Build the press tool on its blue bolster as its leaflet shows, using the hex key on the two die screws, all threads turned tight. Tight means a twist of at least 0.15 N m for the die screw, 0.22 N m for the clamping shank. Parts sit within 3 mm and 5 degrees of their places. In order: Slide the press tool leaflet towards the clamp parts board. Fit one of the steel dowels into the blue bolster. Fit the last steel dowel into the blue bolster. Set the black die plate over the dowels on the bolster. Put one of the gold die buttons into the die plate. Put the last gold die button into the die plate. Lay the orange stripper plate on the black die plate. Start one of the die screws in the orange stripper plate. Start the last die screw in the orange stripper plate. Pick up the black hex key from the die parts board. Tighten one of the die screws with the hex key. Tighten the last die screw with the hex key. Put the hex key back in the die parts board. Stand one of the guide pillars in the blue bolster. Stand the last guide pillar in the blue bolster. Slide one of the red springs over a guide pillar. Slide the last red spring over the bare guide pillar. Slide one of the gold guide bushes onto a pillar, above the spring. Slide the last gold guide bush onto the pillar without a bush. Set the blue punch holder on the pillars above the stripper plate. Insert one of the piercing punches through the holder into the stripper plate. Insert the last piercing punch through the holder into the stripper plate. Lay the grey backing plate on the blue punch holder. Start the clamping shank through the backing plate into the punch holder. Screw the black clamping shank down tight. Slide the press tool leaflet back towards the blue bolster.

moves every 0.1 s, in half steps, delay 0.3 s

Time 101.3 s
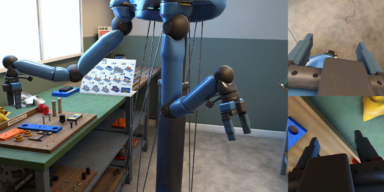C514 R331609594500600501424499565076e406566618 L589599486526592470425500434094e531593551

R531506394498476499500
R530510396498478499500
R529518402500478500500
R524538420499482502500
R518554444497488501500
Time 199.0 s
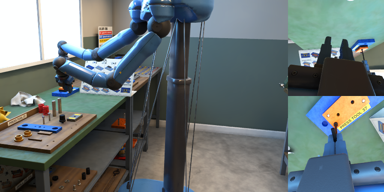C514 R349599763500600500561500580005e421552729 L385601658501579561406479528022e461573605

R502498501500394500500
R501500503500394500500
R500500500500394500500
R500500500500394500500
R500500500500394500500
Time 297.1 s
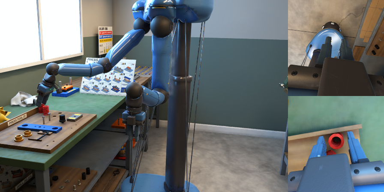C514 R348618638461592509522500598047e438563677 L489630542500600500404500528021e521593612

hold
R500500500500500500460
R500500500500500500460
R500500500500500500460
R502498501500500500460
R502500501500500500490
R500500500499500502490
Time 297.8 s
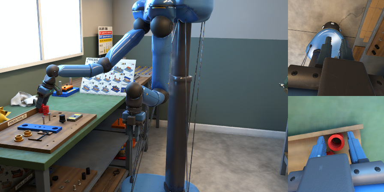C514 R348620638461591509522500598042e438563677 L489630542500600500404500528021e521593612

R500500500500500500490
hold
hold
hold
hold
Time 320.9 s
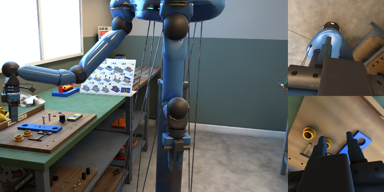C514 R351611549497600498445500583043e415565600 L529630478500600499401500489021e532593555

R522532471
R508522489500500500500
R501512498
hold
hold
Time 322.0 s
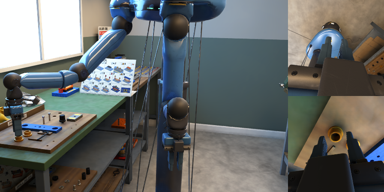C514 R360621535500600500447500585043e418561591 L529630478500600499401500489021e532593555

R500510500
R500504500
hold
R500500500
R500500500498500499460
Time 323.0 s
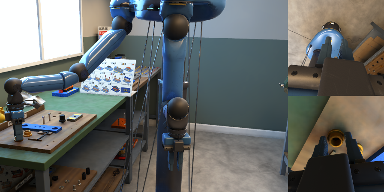C514 R361626535500600500447500585032e418561591 L529630478500600499401500489021e532593555

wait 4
R502486501
R501472503
R499452511
R495438527500502500500
R489450555499502502500
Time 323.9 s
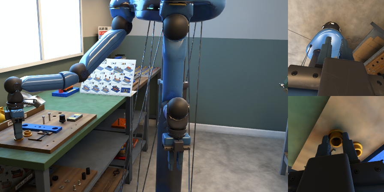C514 R361624535500600500447500585028e418561591 L529630478500600499401500489021e532593555

R485472580498502504500
R483488597498504504500
R481492605498504504500
R479494604498504504500
R480496602500504504500
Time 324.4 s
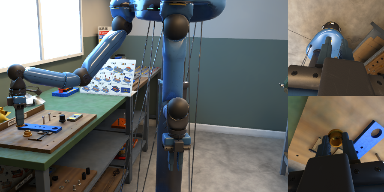C514 R358613549498600498448500586028e420568599 L529630478500600499401500489021e532593555

R482496594500504504500
R486496583
R490496558499502502500
R493498535
R496498516
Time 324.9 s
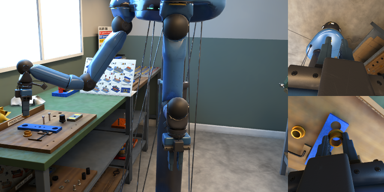C514 R353611577494600497452500588028e423577614 L529630478500600499401500489021e532593555

hold
hold
hold
B497498500
B491493500
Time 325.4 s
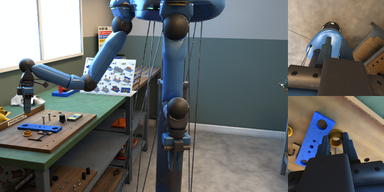C514 R352611584493600496452500588028e424579619 L529630478500600499401500489021e532593555

B485487500
B479482500
B473478500
B468474500
B464471500
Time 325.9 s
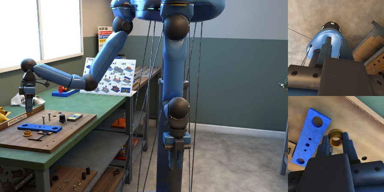C514 R353611588493600497452499588028e425579623 L530630483500600500401500489021e533593560

B462468500
B460467500
B458466500
B457465499
B458465499
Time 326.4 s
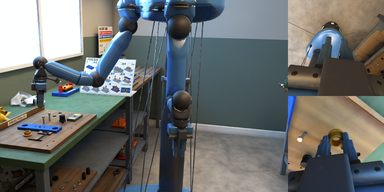C514 R359611613493600497452500588028e430579645 L536630508500600500401500489021e539593582

B460467500
B463470500
B466472500
B470475500
B475479500
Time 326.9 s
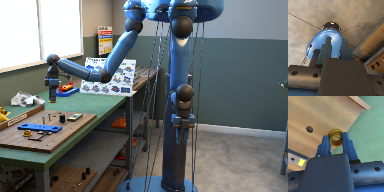C514 R366611643493600496452500588028e438579675 L544629537500600499401500489021e546593611

B480484500
B485488500
B492493500
hold
hold
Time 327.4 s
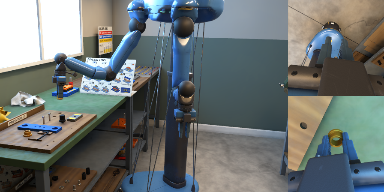C514 R371611661493600496452500588028e443579694 L548629555500600499401500489021e551593631

hold
hold
hold
hold
hold
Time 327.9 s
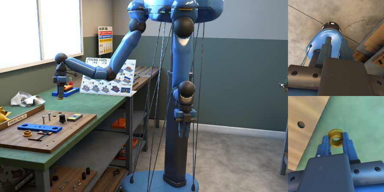C514 R371611661493600497452500588028e443579697 L548630556500600500401500489021e552593633

hold
hold
R499496511499500502500
R497494528497502505500
R491490552496502507500
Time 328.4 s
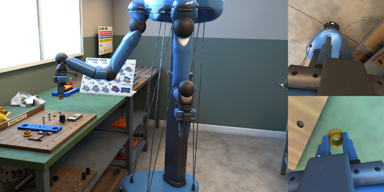C514 R371611662493600496452500588028e443579697 L548630557500600499401500489021e552593634

R486486574497502510500
R483484593499504511500
R482482603499506511500
R483480606499504511500
R483480606502504510500
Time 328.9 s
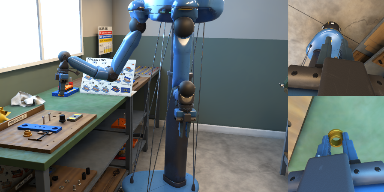C514 R369609675487599494454499589028e445582702 L548630556500600499401500489021e552593633

R483480606504506509500
R483480606504506509500
R483482606503504506500
R483482606504504505500
R484480607507506504500
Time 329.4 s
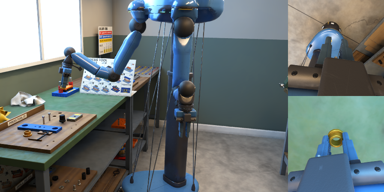C514 R364604705477597495458494591028e447584713 L548630556500600499401500489021e552593633

R484480607508506502500
R484482607506506501500
R484482607505506498500
R487482606505504498500
R487480606505504496500
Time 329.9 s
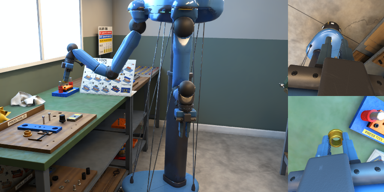C514 R359599734474597501463489592028e444582723 L548630556500600499401500489021e552593633

R485480605503506495500
R485480605504506493500
R487482606503506490500
R489484603499504486500
R492492593495504479500
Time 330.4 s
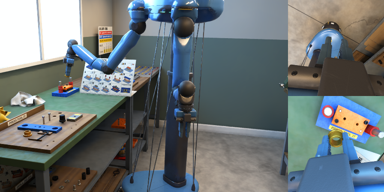C514 R355594764478597505467487593028e436575736 L548630556500600499401500489021e552593633

R495502579492504477500
R496520563493504483500
R496534550497502489500
R499536529498500495500
R499528511499500497500
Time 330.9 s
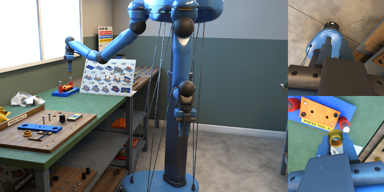C514 R353593790495600501469497595028e424559751 L548630557500600499401500489021e552593633

R499514502
R501502498
hold
hold
hold
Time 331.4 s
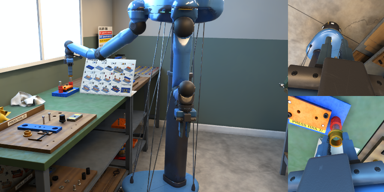C514 R353600795500600500470500595028e421553756 L548630556500600499401500489021e552593633

hold
R500500500
R499500502
hold
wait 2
R502504501
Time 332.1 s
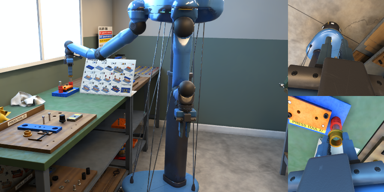C514 R352600795500600500470500595028e422553756 L548630556500600499401500489021e552593633

R502512501
R502520501
R500526500501500498500
R500532500
R501534498
R501530498
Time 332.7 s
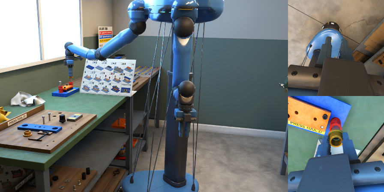C514 R353604796500600500470500595028e422553756 L548630556500600499401500489021e552593633

R500520500
R500508500
R502502501500500500511
R502500501
hold
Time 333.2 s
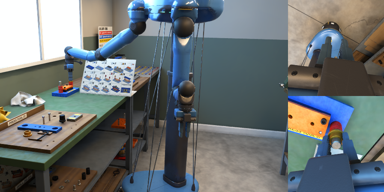C514 R353611795500600500470500595028e422554755 L548630557500600499401500489021e552593633

R500500500
hold
hold
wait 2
R500488500
R500474500
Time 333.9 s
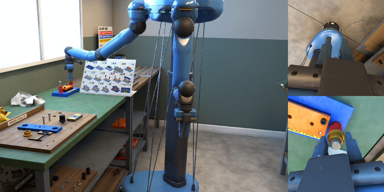C514 R353612795500600500470500595039e422554756 L548630557500600499401500489021e552593633

R502454496
R502440488
R504450466499500502500
R507474443501500503504
R510502421501500503500
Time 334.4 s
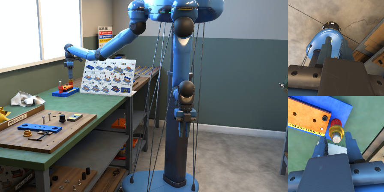C514 R353604795500600501470500595039e422554755 L548630557500600499401500489021e552593633

R510520408500500504500
R511528402500500504500
R511528402500500504500
R513526403500500504500
R512526405
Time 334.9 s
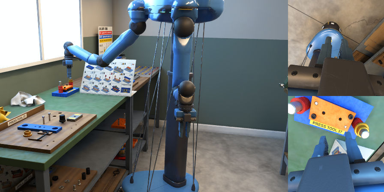C514 R355602775497600501470498595039e426564746 L548630556500600499401500489021e552593633

R513524412499500502500
R510522426
R506516449
R503508468
R503502486
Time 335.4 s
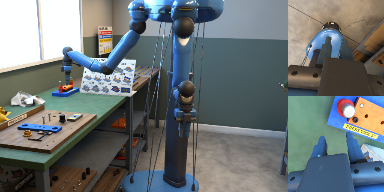C514 R358609750493600502470496595043e435576732 L548630556500600499401500489021e552593633

hold
hold
R500500500
hold
B503503500
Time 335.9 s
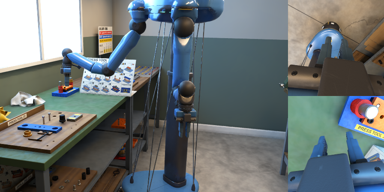C514 R359611744494600501470497595043e437578728 L548630557500600499401500489021e552593633

B509507500
B515512500
B521517499
B526522499
B530525500
B533528500
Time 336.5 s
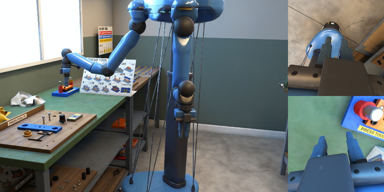C514 R358611740493600501470497595043e436578724 L547629553500600499401500489021e550593629

B536530499
B537531499
B537531499
B537530500
B536529500
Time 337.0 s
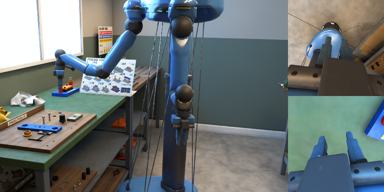C514 R353611719494600501470497595043e431578703 L542629531500600499401500489021e545593608

B533527499
B529525499
B524521500
B519517500
B514512500
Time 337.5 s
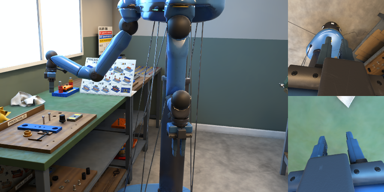C514 R346611693494600502470497595043e424578678 L535630505500600500401500489021e539593582

B509507500
hold
hold
hold
hold
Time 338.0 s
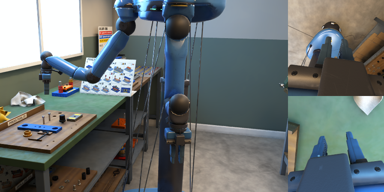C514 R343611681494600502470496595043e422578665 L532630492500600500401500489021e536593570

hold
hold
hold
hold
hold
